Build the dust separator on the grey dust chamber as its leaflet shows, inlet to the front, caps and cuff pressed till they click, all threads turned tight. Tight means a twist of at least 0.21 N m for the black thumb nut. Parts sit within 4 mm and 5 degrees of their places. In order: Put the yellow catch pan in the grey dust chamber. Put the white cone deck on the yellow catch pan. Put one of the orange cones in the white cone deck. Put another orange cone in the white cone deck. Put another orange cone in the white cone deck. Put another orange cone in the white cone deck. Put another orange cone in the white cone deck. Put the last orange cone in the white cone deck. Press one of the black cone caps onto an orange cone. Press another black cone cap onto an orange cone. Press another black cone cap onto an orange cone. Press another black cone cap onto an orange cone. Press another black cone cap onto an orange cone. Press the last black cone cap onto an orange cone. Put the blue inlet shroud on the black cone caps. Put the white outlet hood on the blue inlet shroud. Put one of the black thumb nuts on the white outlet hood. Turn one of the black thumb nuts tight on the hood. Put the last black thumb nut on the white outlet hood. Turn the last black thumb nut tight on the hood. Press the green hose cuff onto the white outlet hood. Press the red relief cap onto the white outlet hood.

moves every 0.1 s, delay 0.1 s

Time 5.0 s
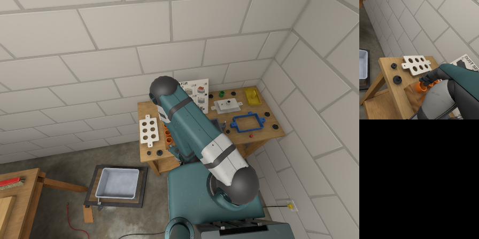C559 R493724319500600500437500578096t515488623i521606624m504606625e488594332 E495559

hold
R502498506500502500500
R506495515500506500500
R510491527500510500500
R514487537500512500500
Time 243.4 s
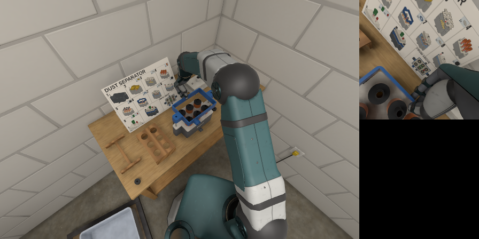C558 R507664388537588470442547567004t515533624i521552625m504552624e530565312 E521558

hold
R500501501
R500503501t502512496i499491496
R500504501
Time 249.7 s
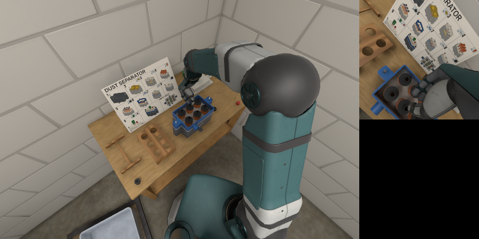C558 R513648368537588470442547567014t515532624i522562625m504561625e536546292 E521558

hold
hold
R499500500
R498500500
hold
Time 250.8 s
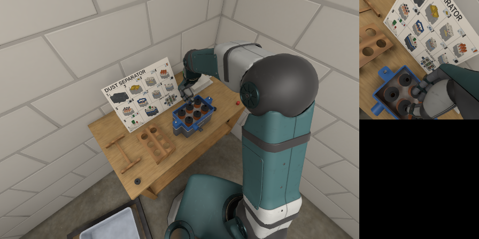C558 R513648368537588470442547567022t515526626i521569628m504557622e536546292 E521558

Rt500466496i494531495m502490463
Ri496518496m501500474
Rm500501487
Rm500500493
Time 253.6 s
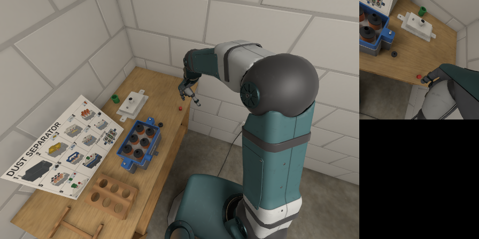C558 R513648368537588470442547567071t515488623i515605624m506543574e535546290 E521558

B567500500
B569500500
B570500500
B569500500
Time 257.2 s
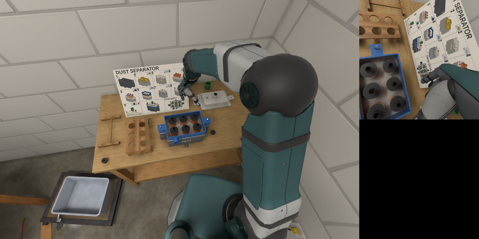C558 R512648368538588470442547566071t515488623i515605624m506543574e537546292 E521558

B500500559
B500500552
B500500546
R501500500 B500500539
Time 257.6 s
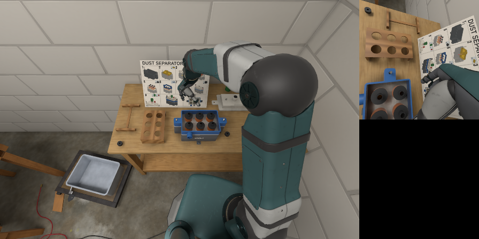C558 R512648368537588470442547566071t515488623i515605624m506543574e537546292 E521558

B500500531
B500500523
R501500501 B500500515
R501500501500501500500
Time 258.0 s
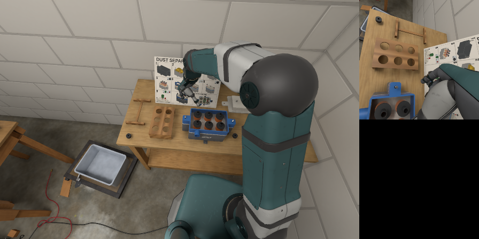C558 R512648368538588470442547566071t515488623i515605624m506543574e536546292 E521558

hold
hold
B500500500
hold
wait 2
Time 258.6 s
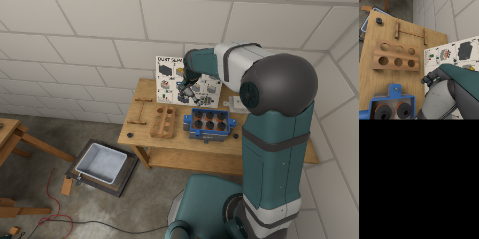C558 R513648368537588470442547567071t515488623i515605624m506543574e536546292 E521558

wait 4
R506493503500501500500t500515502i500491502
R514486506500503500500t500518502i500489502
R528488511501507500500t500516501i500487501
R539496516502510501500t500511500i500489500
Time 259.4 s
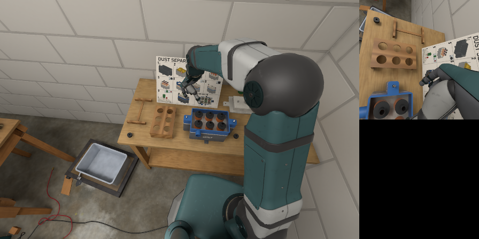C558 R516644370536588469444547568053t515502625i515596626m506543574e537546292 E521558

R547504519506513502500t500504500i500490500
R551509520509514502500t500504500i500499500
R553512519510514502500t500506500i500498500m500500498
R553515519510513501500t500503500i500497500m500501500
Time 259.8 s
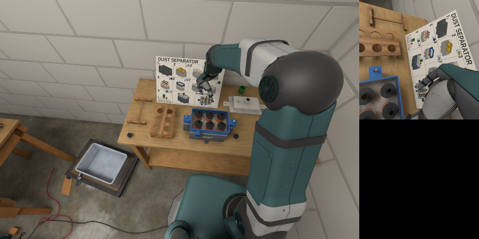C558 R535647377528591471457539582041t515509625i515587626m506543574e544545293 E521558

R553517520509513501500i500497500
R553517520508512500500i500496500m500500501
R553518519508512500500t500502500i500498500
R552518519508511500500t500500499
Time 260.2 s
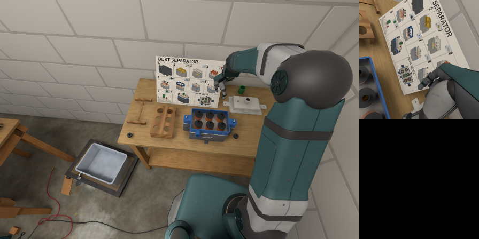C558 R556653386522595477473528592037t515511625i515583626m506544574e551548297 E521558

R552519519508511500500t500503500i500497500m500500499
R552519520509511499500t500499500i500499500m500501500
R552519519509510499500m500500501
R551520519509510499500m500500501
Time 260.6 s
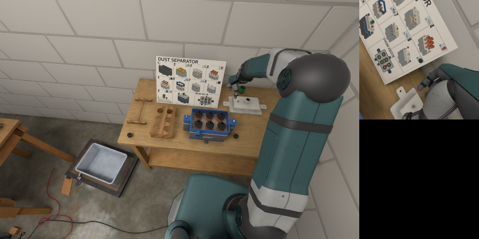C558 R577661394519597485489518598035t515513624i515581626m506544574e559553303 E521558

R550522518510510499500
R549523518511509498500i500501500
R548526517509508498500
R546529517507507498500
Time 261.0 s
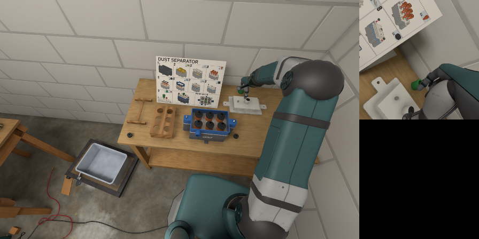C558 R597670402519598495503505600036t515512624i515582626m506544575e568561309 E521558

R538532515504506499500
R528532511502504500500
R516528506
R506521502
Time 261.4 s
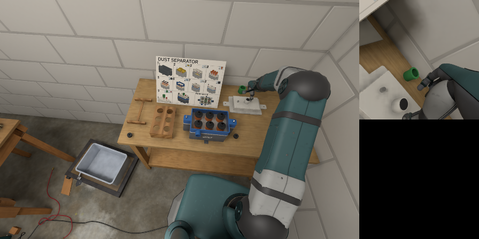C558 R611683408520598497511501599036t515512624i515582626m506544575e576573316 E521558

R501511500
hold
R500501500500500500500
R500500500
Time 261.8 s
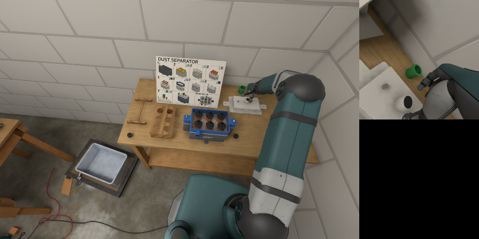C558 R612687408520598498511500599036t515512624i515582626m506544575e577577318 E521558

R500501500t500505500i500496500
R500508500
R500516500i500496500
R500518500m500500499
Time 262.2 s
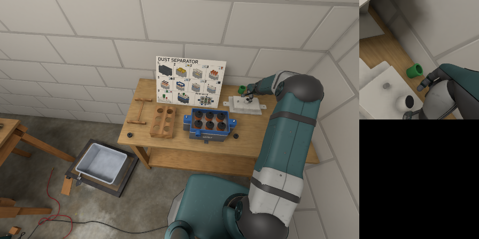C558 R612690408520598497511501599031t515515625i515579626m506544575e578578318 E521558

R500515500t500507499i500493499m500500498
R500508500t500501500i500497500m500500499
R500503500t500507499i500491499m500500498
Rt500498500i500502500m500500501
